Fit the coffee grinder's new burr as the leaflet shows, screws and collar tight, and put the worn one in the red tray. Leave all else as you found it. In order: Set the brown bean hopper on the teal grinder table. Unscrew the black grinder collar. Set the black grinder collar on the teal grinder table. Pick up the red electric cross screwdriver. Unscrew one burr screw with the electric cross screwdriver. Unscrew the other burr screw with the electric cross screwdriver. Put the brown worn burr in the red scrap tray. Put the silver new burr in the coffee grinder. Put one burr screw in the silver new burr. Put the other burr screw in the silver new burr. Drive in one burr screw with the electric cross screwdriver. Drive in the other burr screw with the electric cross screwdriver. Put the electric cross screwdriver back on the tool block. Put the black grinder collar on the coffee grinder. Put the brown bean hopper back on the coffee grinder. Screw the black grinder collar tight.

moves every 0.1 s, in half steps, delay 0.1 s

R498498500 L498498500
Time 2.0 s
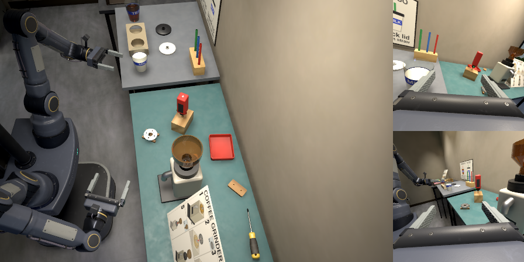C559 R435767360522507597597502478110e370705311 L421771509597507478480476405110e344700487

R498496500 L498496500
R498488500e500490500 L498488500e500490500
R498476500e502476499 L498478500e501478502
R498466500e502466499 L498466500e501466504
R498458500e500458500 L498456500e500458500
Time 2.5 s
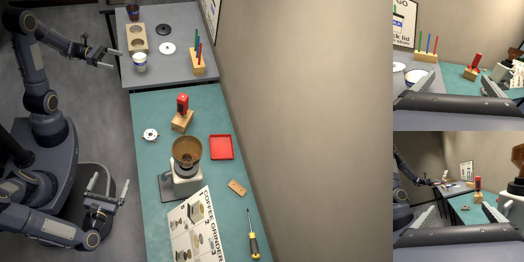C559 R435763360522507597598502478110e369703312 L421768509597507478481476405110e344697487

R498450500e495454503 L498448500e497454493
R498446500e493454503 L498446500e498454491
R498450500e495456503 L498450501e499456494
R498458500e500460500 L498458500e500460500
R498460500e502460499 L498462500e500460502
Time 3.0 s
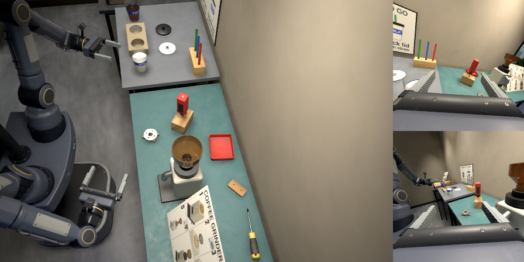C559 R435749360522507597597502478110e368689312 L421753509597507478481476405110e344683485

R498458500e502460500 L498460500e500460502
R498460500e502460500 L498460500e501460502
R498460500e500460498 L498458500e500460500
R498458500e500460500 L498458500e500460500
R498456500e500458500 L498456500e500458498
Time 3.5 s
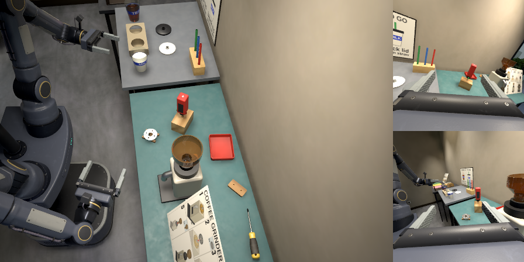C559 R435739360522507597597503478110e369680312 L421743509597507478481476405110e344674485

R498458500e500460500 L498458500e500460500
R498460500e500460500 L498460500e500460500
R498462500e502462499 L498462500e501462502
R498462500e502460499 L498460500e500460502
R498458500e500458500 L498458500e500458502
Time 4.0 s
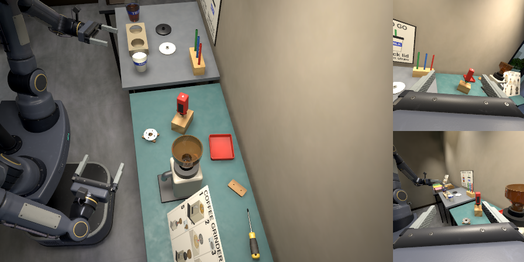C559 R435728360522507597597503478110e369669312 L421733509597507478481476405110e344663485

R498456500e500458500 L498456500e500458500
R498460500e500460500 L498460500e501460502
R498468500e505462497 L498468500e502464509
R498478500e507472496 L498478500e504472511
hold
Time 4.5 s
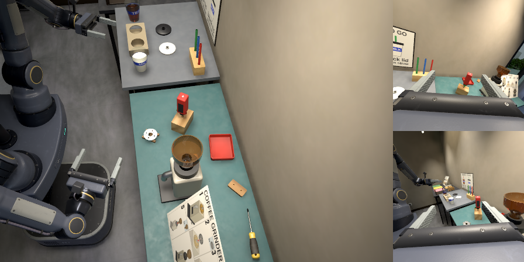C559 R435718360522507597597502478110e370656311 L421722509597507478481476405110e344651487

hold
hold
hold
hold
hold
B506497502
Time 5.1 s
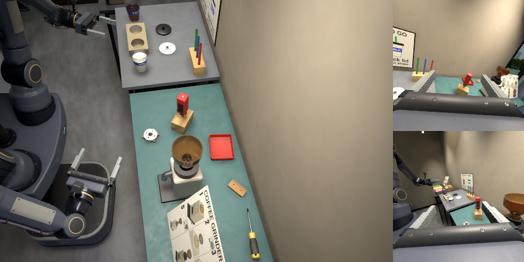C559 R435718360522507597597502478110e370656311 L421722509597507478481476405110e344651487

B516492507
B528487512
B539482516
B548478519
B553475521
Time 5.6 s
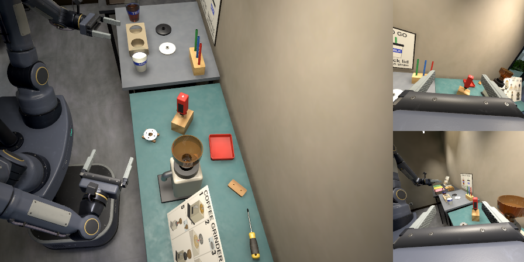C559 R447717359519507598598502481110e384656308 L428722507598507481484476404110e353651483

B556474522
B556475522
B554476522
B546479519
B538482516
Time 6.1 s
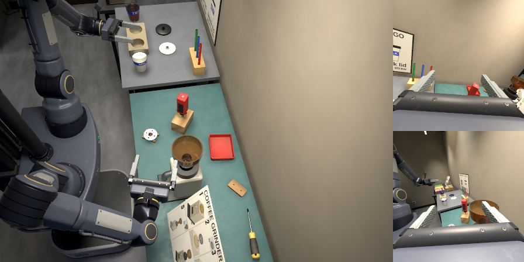C559 R482718357511507599599503489110e421656301 L450722503599507489491476403110e376651473

B527487511
B515493506
hold
hold
hold
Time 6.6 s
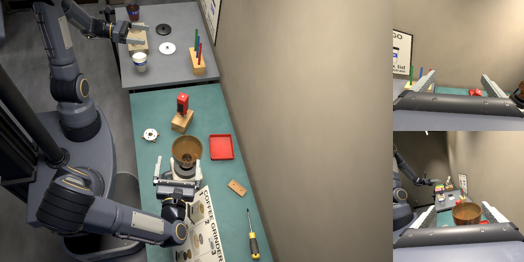C559 R495717357507507600600502493110e437656299 L459722502600507493495476403110e386650469

hold
hold
hold
hold
R502516484498504499462
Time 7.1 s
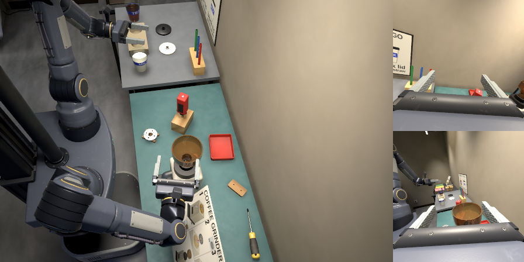C559 R495718357507507599600503493110e438656299 L459722502599507493495476403110e386651469

R510536470494508500500
R515556463491512501500
R516572466489516500500
R515584480485518500500
R512586503485518500500
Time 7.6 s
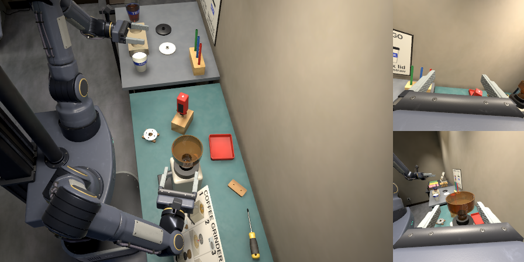C559 R499729350516513598599502484080e442659296 L459722502599507493495476403110e386651469

R507580526487518501500
R501570541488518502500
R496552542490512503500
R495536533493508501500
R498518516496504500500
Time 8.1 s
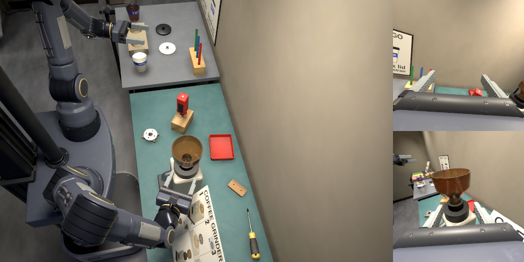C559 R500750358530525592595501468072e451665295 L459722502600507493495476403110e386651469

hold
hold
hold
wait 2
R496496500
hold
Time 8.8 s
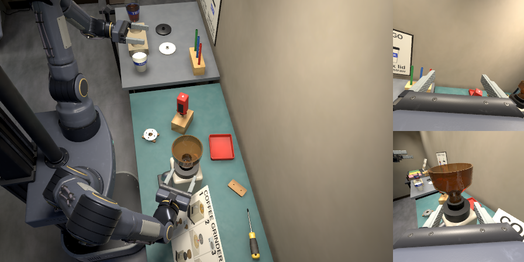C559 R500752359532526591594500467072e451665295 L459722502599507493495476403110e386651469

hold
hold
R500500515
R504500532
R504500543
R504502545
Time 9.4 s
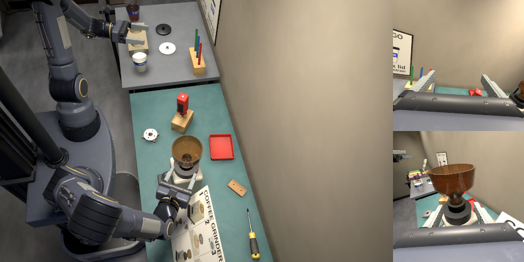C559 R501752362531526591595500467072e452665296 L459722502600507493495476403110e386651469

R504502543
R505502536
R504504527
R504504521
R504504517
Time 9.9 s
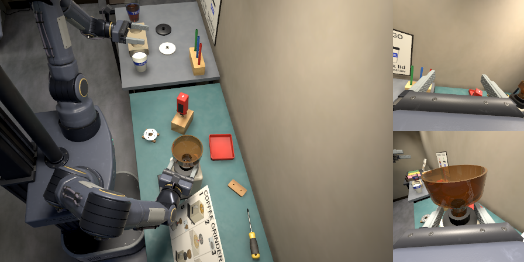C559 R503753374531526591595500467072e458668299 L459722502600507493495476403110e386651469

R503504514
R501502509
hold
hold
R499498497501502498465
